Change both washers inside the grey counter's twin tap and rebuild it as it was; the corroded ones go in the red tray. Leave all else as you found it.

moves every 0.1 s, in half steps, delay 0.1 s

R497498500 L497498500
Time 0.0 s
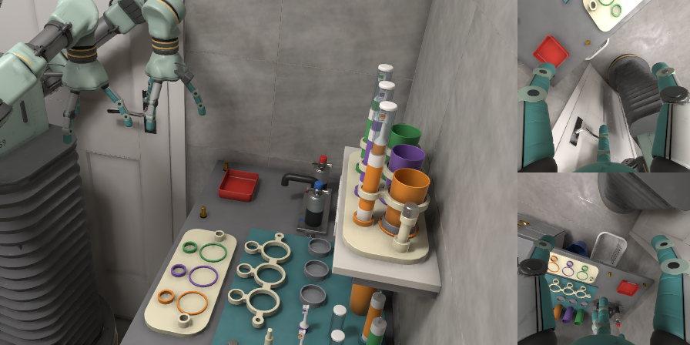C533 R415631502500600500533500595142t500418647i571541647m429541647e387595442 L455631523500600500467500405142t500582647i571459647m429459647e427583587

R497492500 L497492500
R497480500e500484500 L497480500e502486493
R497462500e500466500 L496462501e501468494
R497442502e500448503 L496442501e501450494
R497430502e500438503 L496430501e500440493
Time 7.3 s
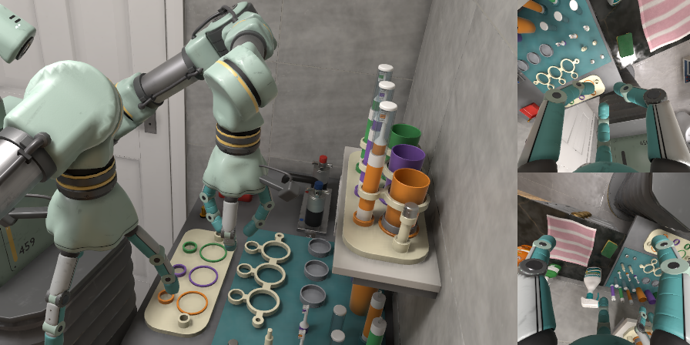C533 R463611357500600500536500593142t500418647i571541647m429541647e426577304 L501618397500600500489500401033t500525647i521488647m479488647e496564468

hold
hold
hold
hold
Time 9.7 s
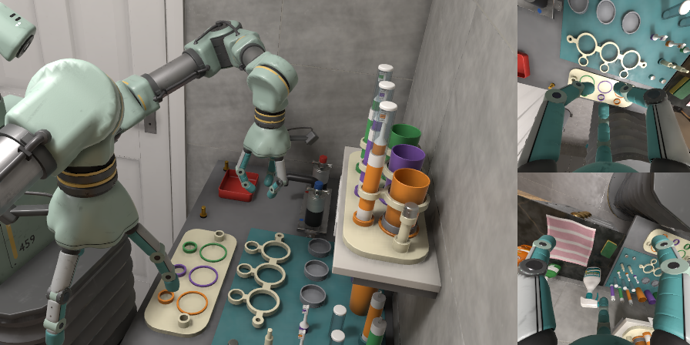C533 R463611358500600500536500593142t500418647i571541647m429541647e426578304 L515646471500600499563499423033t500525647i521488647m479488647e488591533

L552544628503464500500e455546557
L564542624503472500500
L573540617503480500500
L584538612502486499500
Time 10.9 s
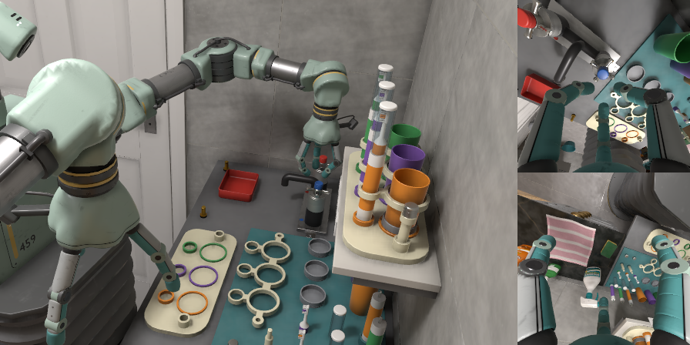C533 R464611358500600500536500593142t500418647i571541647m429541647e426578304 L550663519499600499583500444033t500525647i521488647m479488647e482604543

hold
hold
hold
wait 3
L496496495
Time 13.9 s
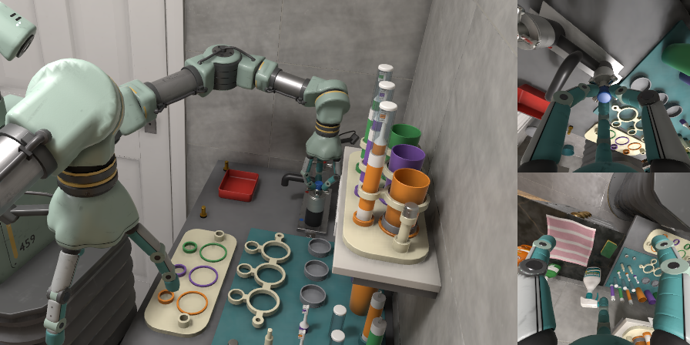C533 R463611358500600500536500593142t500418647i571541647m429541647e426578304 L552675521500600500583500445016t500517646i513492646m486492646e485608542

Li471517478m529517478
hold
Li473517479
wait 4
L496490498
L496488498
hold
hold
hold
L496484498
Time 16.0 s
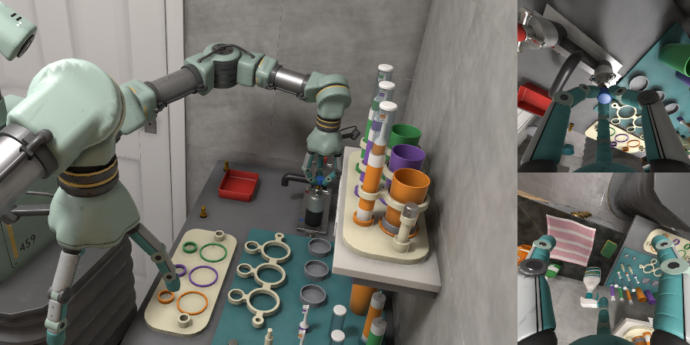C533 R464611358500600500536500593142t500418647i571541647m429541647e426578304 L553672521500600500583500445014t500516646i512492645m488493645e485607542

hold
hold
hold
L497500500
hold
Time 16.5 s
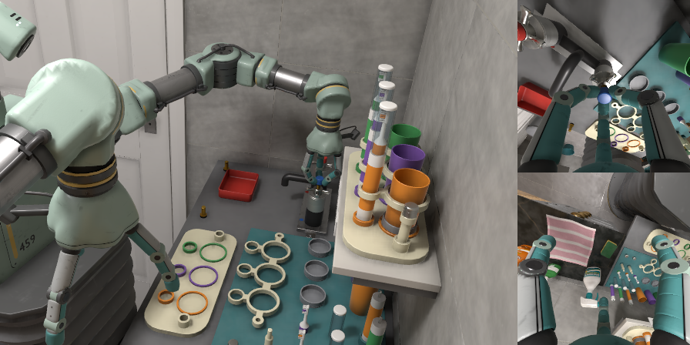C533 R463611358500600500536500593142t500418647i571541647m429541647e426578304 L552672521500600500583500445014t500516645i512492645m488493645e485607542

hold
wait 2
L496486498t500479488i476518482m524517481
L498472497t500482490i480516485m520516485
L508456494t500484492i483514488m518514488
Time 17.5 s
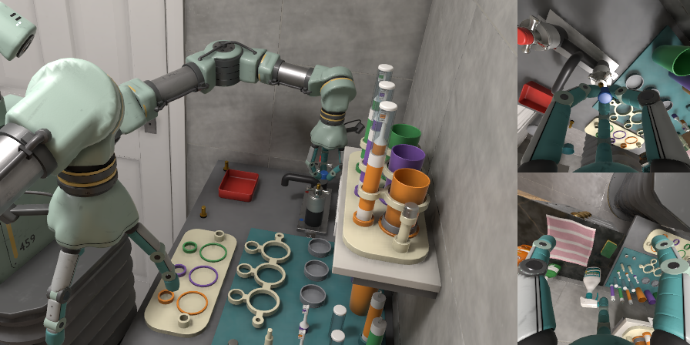C533 R463611358500600500536500593142t500418647i571541647m429541647e426578304 L555666519500600500583500445015t500517646i513494646m487493646e487604539

L575594460t500487494i489509493m512509493
L553626471502500499500m511509493
L534640482t500488494
L517644490i490509494
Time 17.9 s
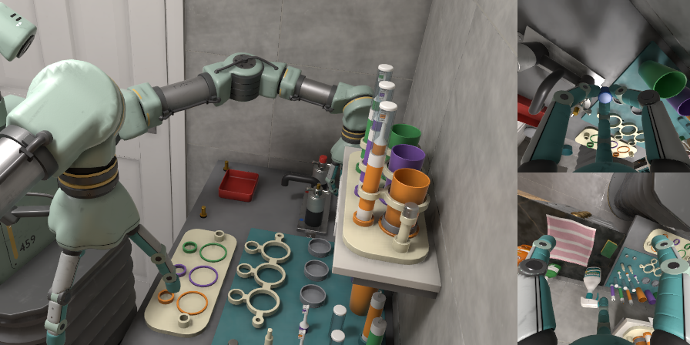C533 R464611357500600500536500593142t500418647i571541647m429541647e426578304 L568677513499600500583501445015t500518646i513494646m487494646e499609525

L508640494m511508494
L502616496i490508494m510508494
L499586496t500491496i492506496m508506496
L498550497t500497499i497502499m503502499
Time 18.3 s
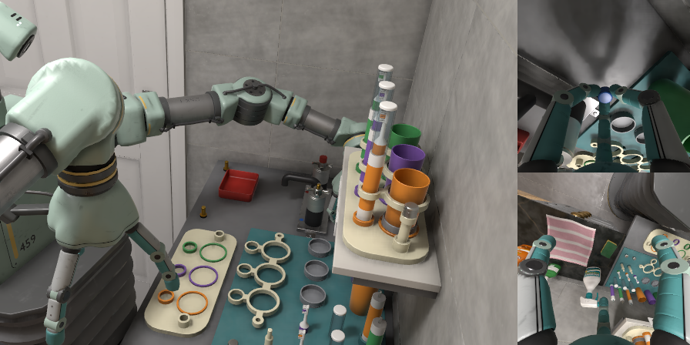C533 R463611358500600500536500593142t500418647i571541647m429541647e426578304 L571699512500600500583501445016t500518646i513494646m487494646e503621520

L496524498t500501500i501500500m499500500
Lt500502500i502499500m498499500
Lt500503499i503499499m497499499
Lt500504500i504498500m496498500
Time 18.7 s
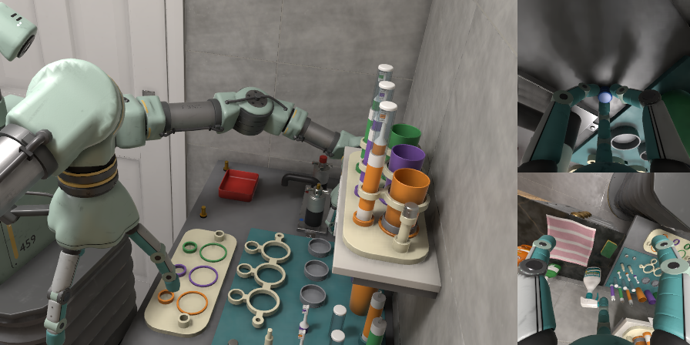C533 R463611358500600500536500593142t500418647i571541647m429541647e426578304 L571706512500600500583500445019t500519646i515493646m485493646e504625518

Lt500507500i507496500m493496500
Lt500507501i505496501
Lt500507501i505496501m495496501
L497492500t500508501i506495501m494495501
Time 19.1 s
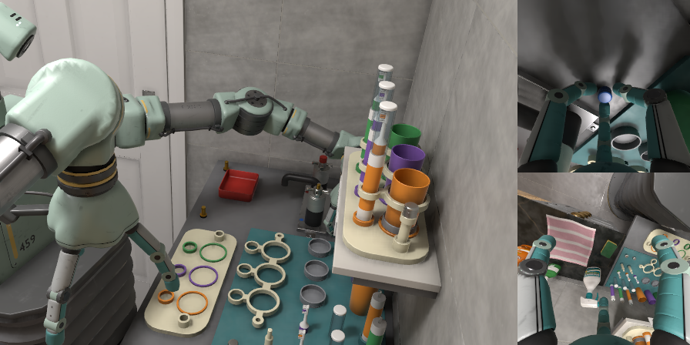C533 R463611358500600500536500593142t500418647i571541647m429541647e426578304 L571706512500600500583500445030t500525646i520490646m480490646e504625518

L497474500500504500500t500517500i515490500m488492500
L496448501500510500500t500522499i520487499m483489500
L494412499500522500500t500511500i512493500m488493500
L492386499500534500500t500501500i504498500m494497500
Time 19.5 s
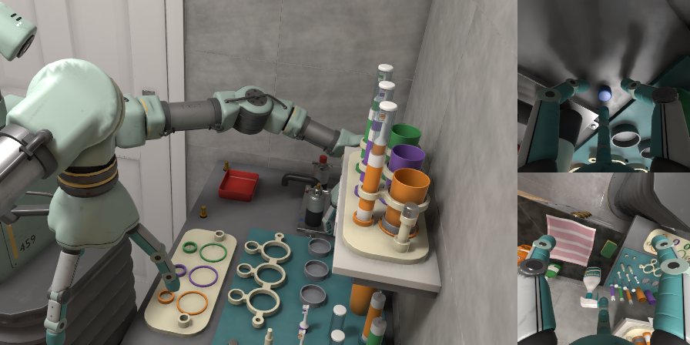C533 R464611358500600500536500593142t500418647i571541647m429541647e426578304 L571704512500600500582500443059t500541647i532482647m470483646e503624519

L490368500500544500500t500495500m499500500
L487362502500548500500t500496500
L482360506500550500500
L474364509500548500500
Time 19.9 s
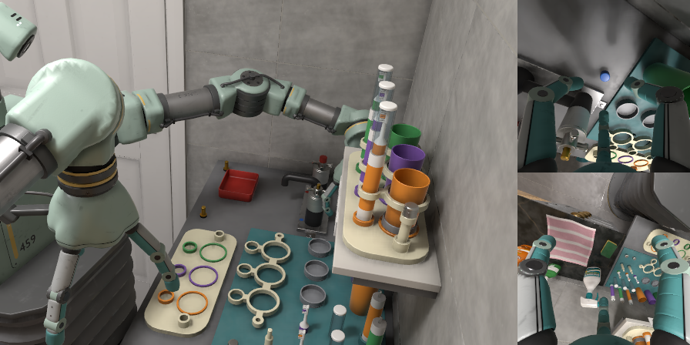C533 R463611358500600500536500593142t500418647i571541647m429541647e426578304 L571686512500600500570500428067t500542646i536479647m464479647e501614523

L459374518500548500500
L441394524501548502500
L425446533501548502500
L416502537501548502500
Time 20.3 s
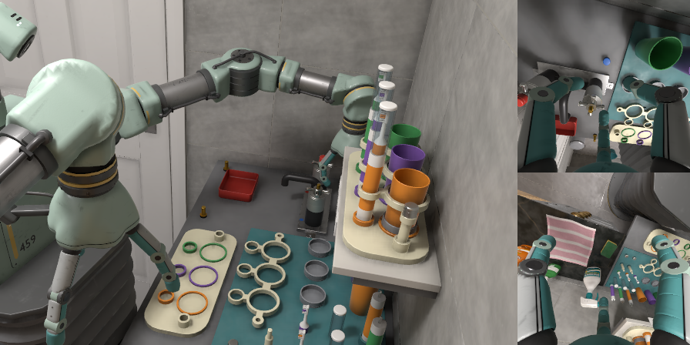C533 R464611358500600500536500593142t500418647i571541647m429541647e426578304 L566667514501600500549500413067t500541647i536479647m464479647e496604529

L423554534500544500500
L437580526500540500500
L461588514
L479586505t500496500i496502500m504502500
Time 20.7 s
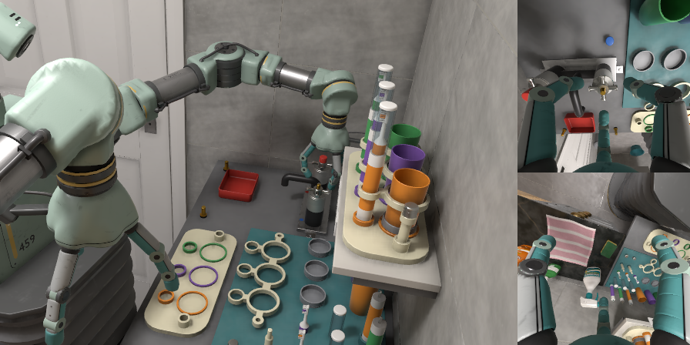C533 R463611358500600500536500593142t500418647i571541647m429541647e426578304 L555670520501600500526500404067t500541647i536479647m464479647e486606540

L490578500498506501500t500495500
L494568499t500495500i496503500m504502500
L496546501t500495500i496503500m504502500
L497526500t500495500i496503500m504502500
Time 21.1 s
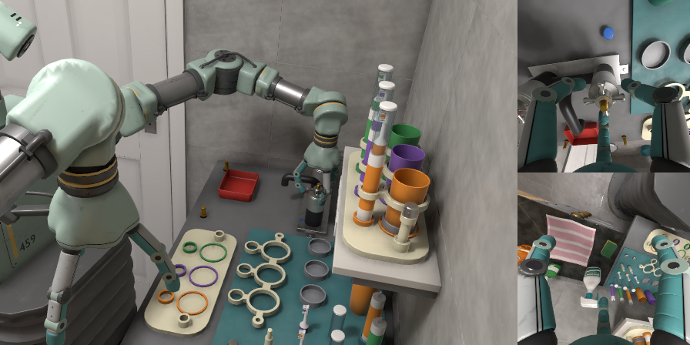C533 R464611358500600500536500593142t500418647i571541647m429541647e426578304 L552683521500600500520500402059t500537647i532481647m467481647e486611542

L497508500t500495500i496502500m504502500
Lt500495500i496502500m504502500
Lt500498500i496502500m504502500
Lt500501500i496502500m504502500
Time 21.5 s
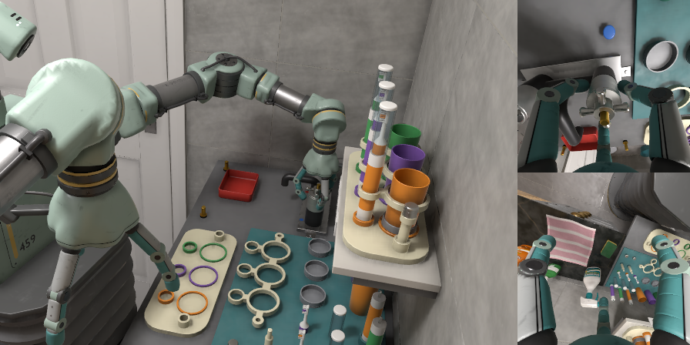C533 R463611358500600500536500593142t500418647i571541647m429541647e426578304 L552687521500600500520500402049t500531647i528484647m471483647e486613541

Li499500500m504503500
Lm504503500
L497492500t500499500i499501500m501500500
L497476500t500492498i491506497m508504497
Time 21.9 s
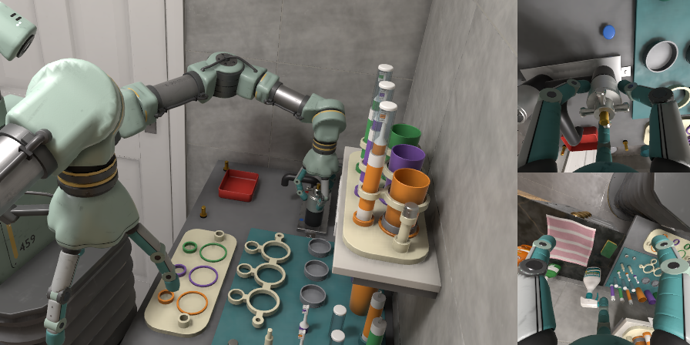C533 R463611358500600500536500593142t500418647i571541647m429541647e426578304 L552687521500600500520500402045t500532647i527484647m475486647e486613541

L497456500t500486495i483510493m515508493
L496434498t500482494i478513490m520512490
L496420498i479512490e499464496
L496412498t500484494e499466496
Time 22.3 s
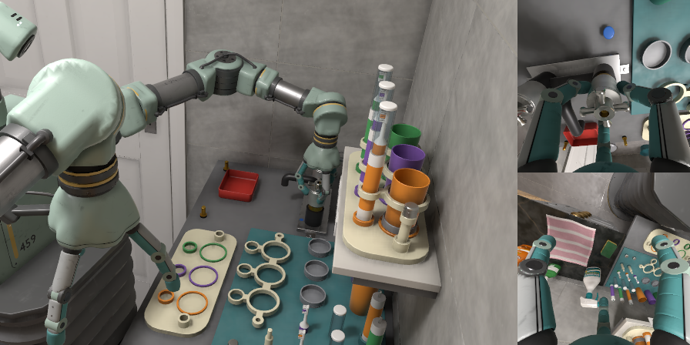C533 R464611358500600500536500593142t500418647i571541647m429541647e426578304 L552681521500600500520500402041t500530646i524485646m477487646e485611542

L496410498e499472496
L490408500i480513490
L477410502
L445436510
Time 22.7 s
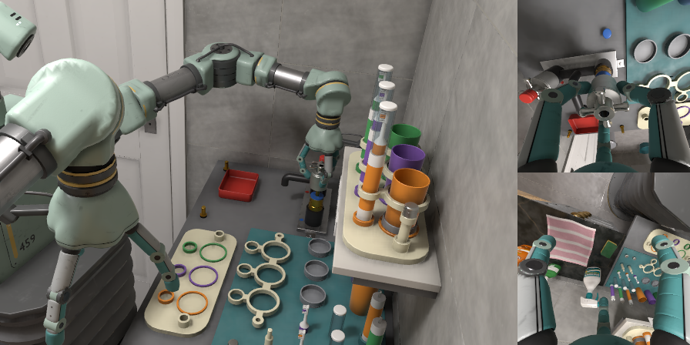C533 R463611358500600500536500593142t500418647i571541647m429541647e426578304 L552668521500600500520500402040t500529646i524485646m477487646e484607542

L412470515
L387516521
L378550522
L382574522
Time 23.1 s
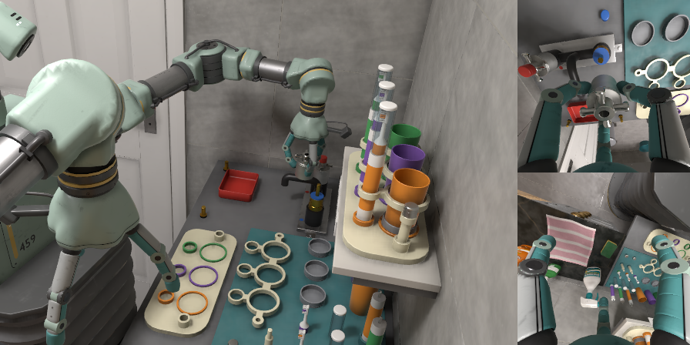C533 R463611358500600500536500593142t500418647i571541647m429541647e426578304 L540664523500600500520500402040t500529646i524485646m477487646e476608549

L390590519
L400600516
L408608513
L422614512
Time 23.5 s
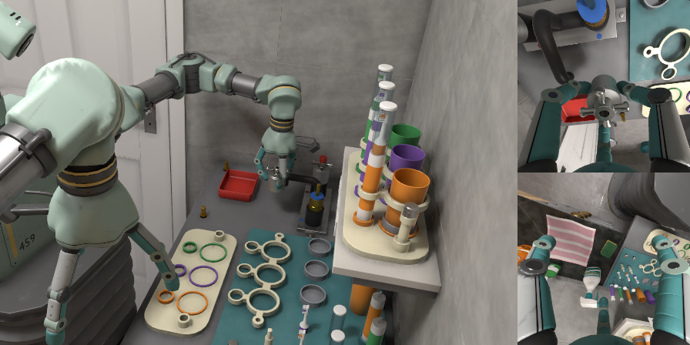C533 R463611358500600500536500593142t500418647i571541647m429541647e426578304 L523678526500600500520500402040t500529646i524485646m477487646e462620558

L434612511500500500500
L456596507e477508509
L472574503
L487550499m519510491
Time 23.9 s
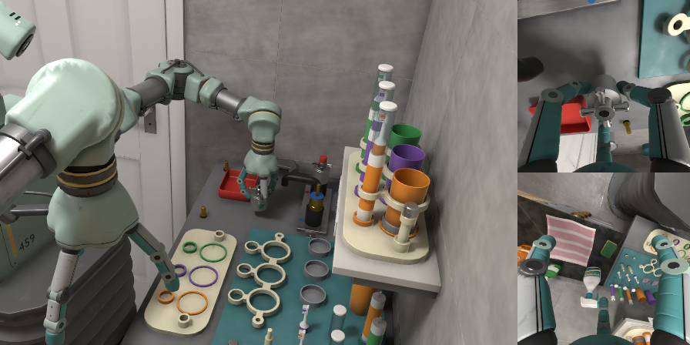C533 R463611358500600500536500593142t500418647i571541647m429541647e426578304 L514696528500600500520500402040t500529646i524485646m477487646e453626561

L494534499t500488496i485510493m514507494
Lt500496499i495504498m505503498
L497508500t500501500i501500500m499500500
Lt500502500i502499500m498499500
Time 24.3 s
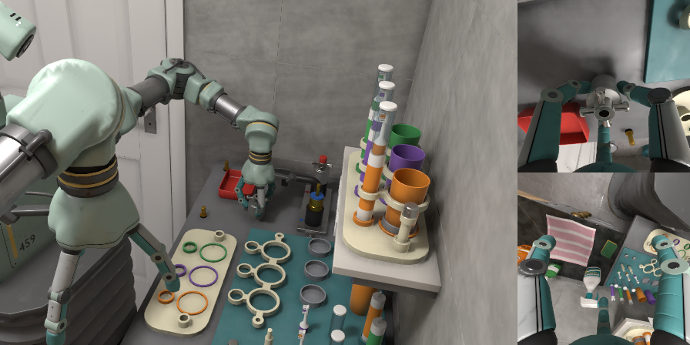C533 R464611358500600500536500593142t500418647i571541647m429541647e426578304 L513702528500600500520500402042t500530647i525485646m476486646e453625561

L497498500t500503500i502498500m497499500
Lt500504500i503498500m497498500
Lt500510500i509495500m490494500
Lt500507500i508496500
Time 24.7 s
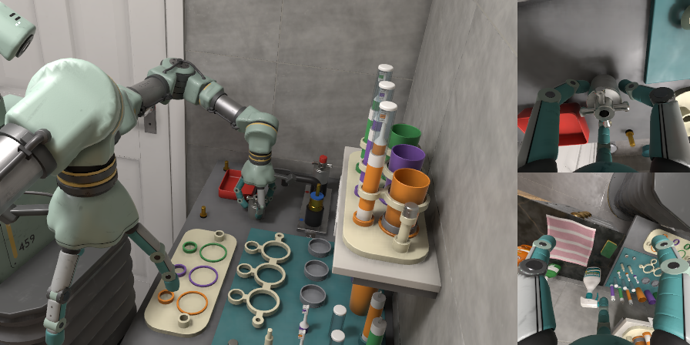C533 R463611358500600500536500593142t500418647i571541647m429541647e426578304 L513702528500600500520500402049t500534647i528483647m473485646e453625561

Lt500505500
Lm497498500
L496480498
L496460498
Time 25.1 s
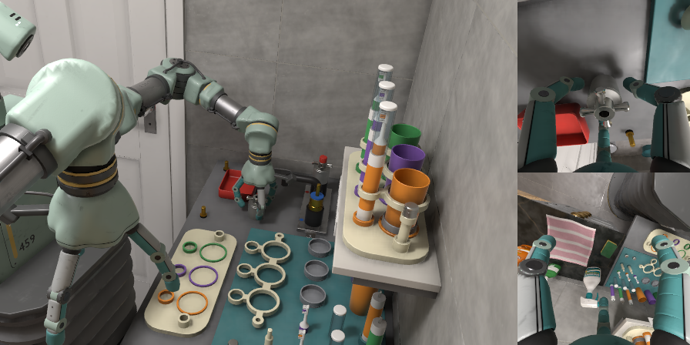C533 R463611358500600500536500593142t500418647i571541647m429541647e426578304 L513702528500600500520500402065t500541647i535479647m465480646e453625561

L496438498
L499422498500502500500
L503412498500514500500
L512404496500528500500
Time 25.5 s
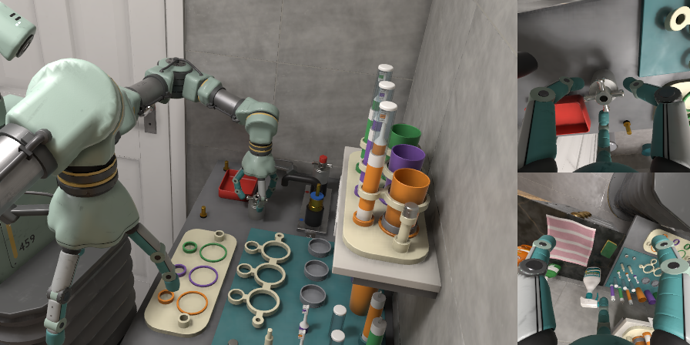C533 R463611358500600500536500593142t500418647i571541647m429541647e426578304 L513695528500600500520500402065t500541647i535479647m465480646e452625562

L527404493500540500500
L542408489500548500500t500497500i498502500m502501501
L558416488500550500500t500490500i491506500m508505501
L568424485500550500500t500493499i491505498m508505499
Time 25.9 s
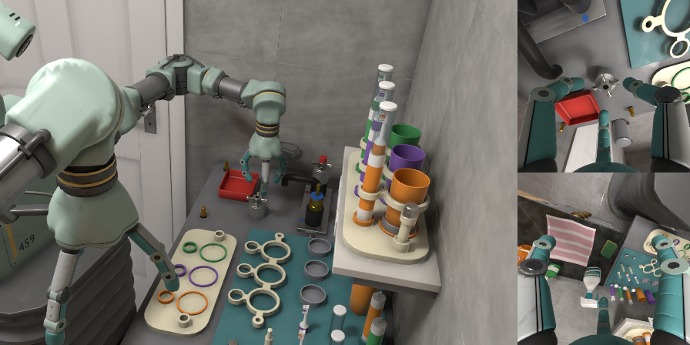C533 R463611358500600500536500593142t500418647i571541647m429541647e426578304 L518679527500600500499500400063t500539647i534480647m466480647e454623561

L579432482500550500500t500499500i499501500m501501500
L583442481500550500500t500498500i499501500m502501500
L589452479502550499500t500486496i484509494m517509494
L592464480502550499500t500499500i499500500m501501500
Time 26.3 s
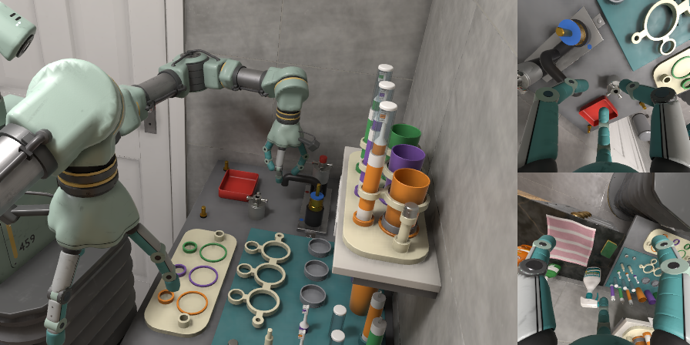C533 R463611358500600500536500593142t500418647i571541647m429541647e426578304 L530670525500600499473499404051t500534646i529483646m471483647e465618557

L596480479502550499500t500495499i493504498m507504498
L596498479502552499500t500505502i506497503m494496503
L583526481502552499500e574482441
L565552484500550500500i504498502
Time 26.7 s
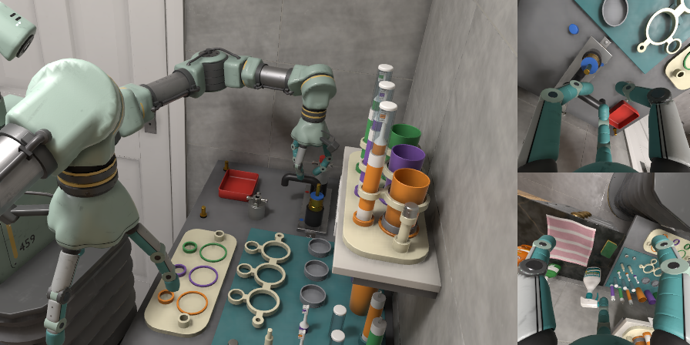C533 R463611358500600500536500593142t500418647i571541647m429541647e426578304 L543667522500600500451500413037t500528645i522487645m478487645e477613549

L540572490499538498500
L519578496499524498500m499500500
L504578499500512497500
L499570498t500498500i498501500m502502500
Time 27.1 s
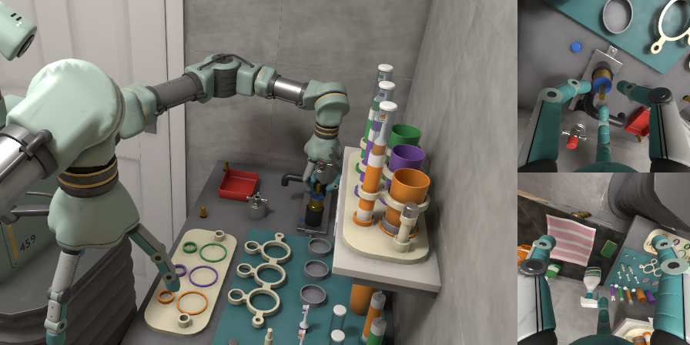C533 R464611358500600500536500593142t500418647i571541647m429541647e426578304 L552678521499600500432499427045t500531646i526485647m474485647e485614543

L497552500t500496500i495502500m505503500
L496530498t500495500
L497512500t500496500i495503500m505503500
L497502500500500500500t500496500i500501500m505503500
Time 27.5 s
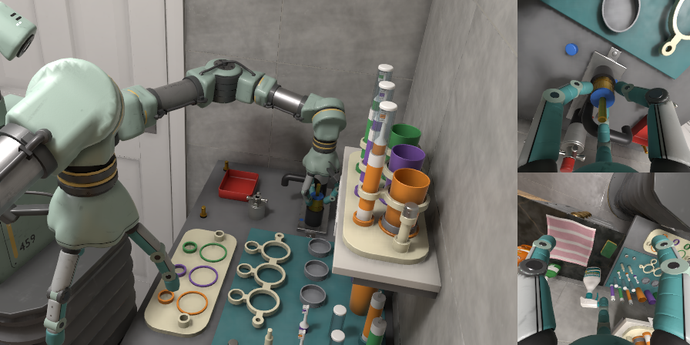C533 R463611358500600500536500593142t500418647i571541647m429541647e426578304 L552686521500600500431500427036t500526646i523487647m478487647e485617542

Lt500496500m505503500
Lt500496501m505503500
Lt500498500m501500499
Lt500491496i485508494m513508493
L497496500500498500500t500478488i470517482m528516481
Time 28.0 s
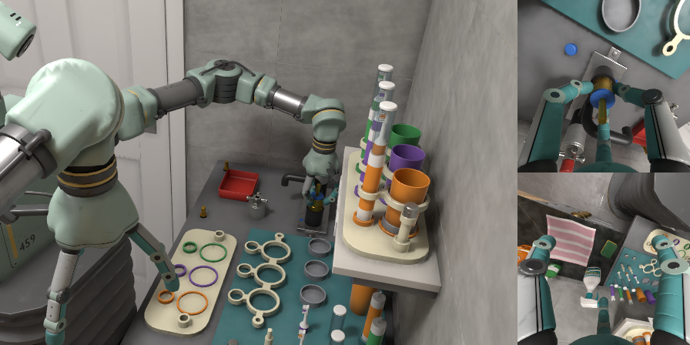C533 R463611358500600500536500593142t500418647i571541647m429541647e426578304 L552687521500600500431500427032t500523647i523487647m482489647e485617542

L497496500500478500500t500472483i463521473m535521472
L496496498500450500500t500478488i470516481m529517480
L496494498500412500500t500477487i469515480m530518478
L496494498500380500500t500475485i464515476m531521475
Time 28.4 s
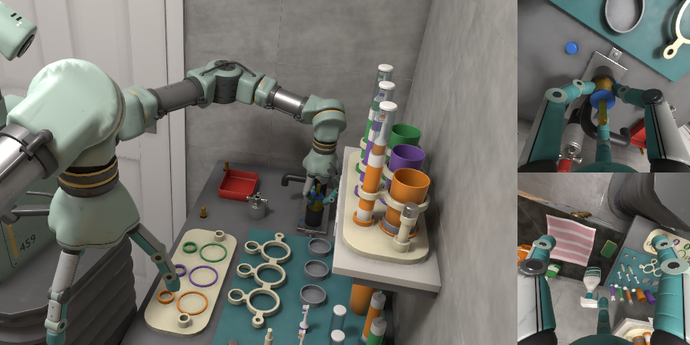C533 R464611358500600500536500593142t500418647i571541647m429541647e426578304 L552687521500600500437500422027t500521646i522491646m484489646e485617542

L499494498500360500500t500472483i459515472m532525472
L500494497502348499500t500471482i456513470m530528471
L500494497502344499500i455512469
L500494500502342499500m529528471
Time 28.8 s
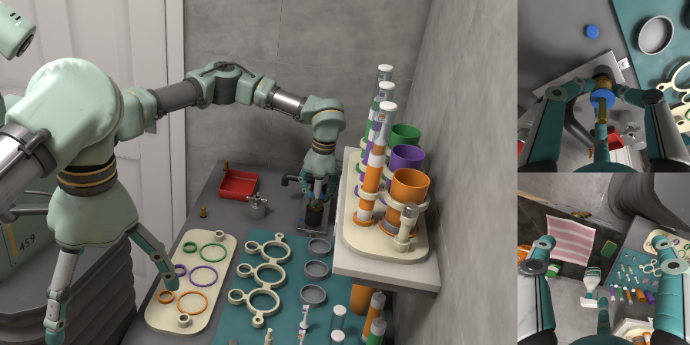C533 R463611358500600500536500593142t500418647i571541647m429541647e426578304 L552687521500600500498500400027t500521645i524493646m488487645e485619543

L498494501502344499500i458514471m531527471
L496494501500344500500t500477487i466511479m527523478e506504498
L494494499500344500500t500476487i468513480m530521477
L493494500500344500500t500473484i466516476m536522472
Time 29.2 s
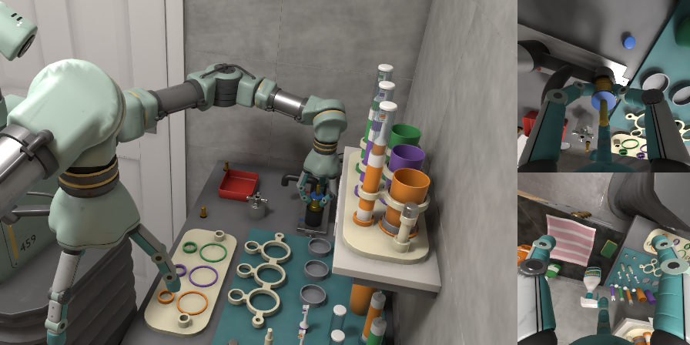C533 R464611358500600500536500593142t500418647i571541647m429541647e426578304 L553687521500600500572500431027t500521645i518489646m481491646e485620542

L493494498500344500500t500470481i464518472m539522467
L493494498502344499500
L493494498502344499500i465517473m539521468
L494494499500344500500
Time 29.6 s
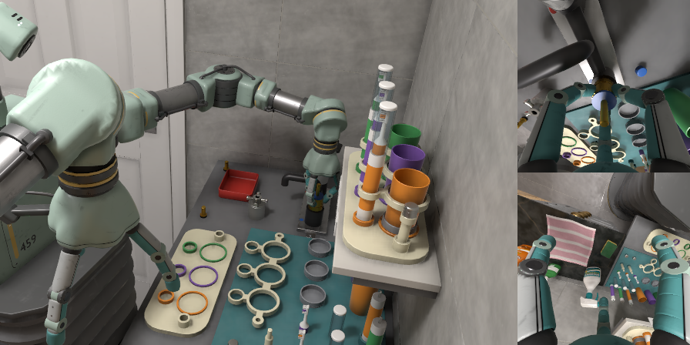C533 R464611358500600500536500593142t500418647i571541647m429541647e426578304 L553687521500600500600500495026t500521645i518489645m480492646e485621543

L494494499500344500500
L494494499500344500500e506502495
L494494499501344502500
L496494498501344502500
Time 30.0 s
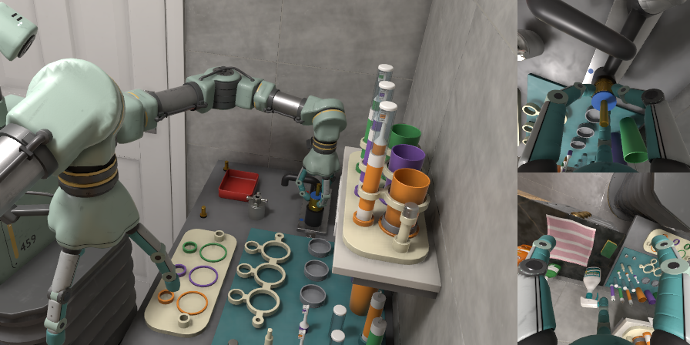C533 R464611358500600500536500593142t500418647i571541647m429541647e426578304 L552687521500600500564500577026t500521645i517489645m480491646e485622543

L496494498501344502500
L496494498500344500500t500471482i465519473m540521468
L496494498500344500500t500475485i469517478m536519473
L496494498500344500500t500480489i475513484m531516480
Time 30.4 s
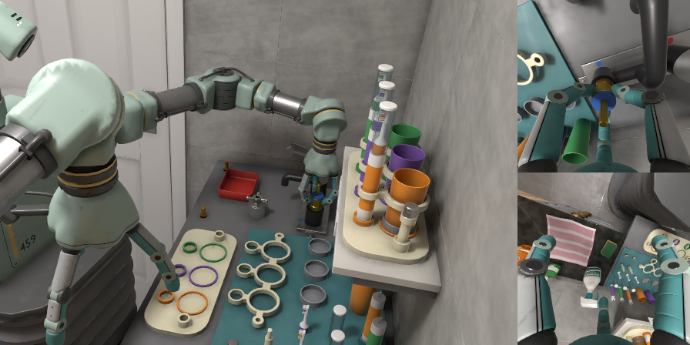C533 R463611358500600500536500593142t500418647i571541647m429541647e426578304 L552687521500600500487500599026t500520645i518488645m480491646e485623543

L496494501501344502500i474513484
L496494501501346502500t500481491i476512486m529516482
L496494501500368500500t500492497i489505495m513508494
L496494501500398500500t500501500i499500500m500501500
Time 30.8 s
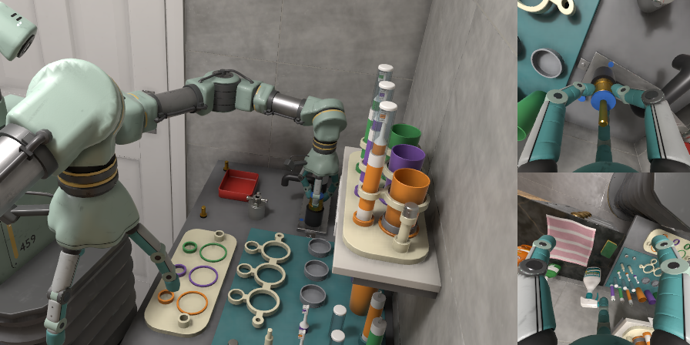C533 R463611358500600500536500593142t500418647i571541647m429541647e426578304 L552687521500600500419500558027t500520645i519488646m481490646e485624543

L496496501500436500500t500502500i501499500m498500500
Lt500503500i501499500m497499500
Lt500503499i501498499m496499499
Lt500505500i503497499m494497499
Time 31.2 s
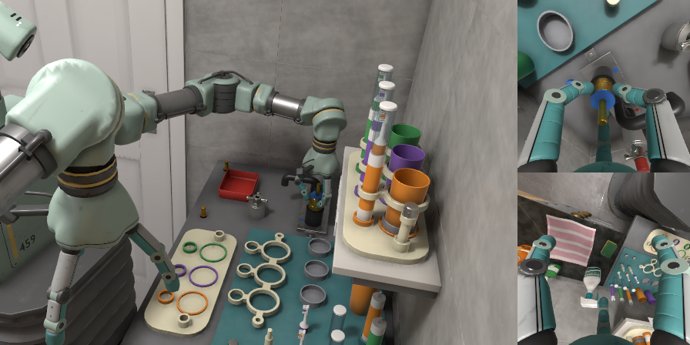C533 R463611358500600500536500593142t500418647i571541647m429541647e426578304 L552686521500600500401500517033t500523646i522487647m479488647e484625543

Lt500505501i504497500
Li504498500m497497500
Li502500501
Lt500501500
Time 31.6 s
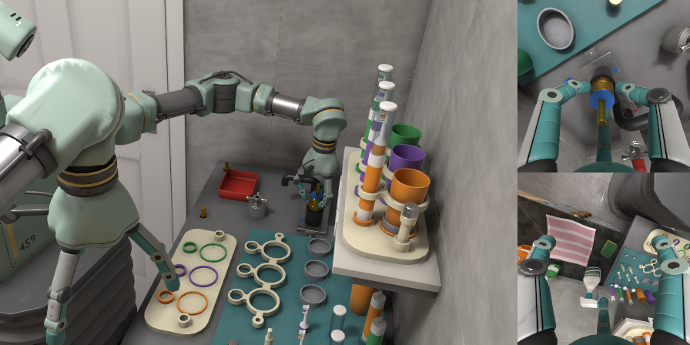C533 R463611358500600500536500593142t500418647i571541647m429541647e426578304 L552687521500600500401500515043t500528646i525485646m473486646e485625543

L496496498500510500500t500501500
L496496498500534500500
L496496498500566500500
L497496500500602500500
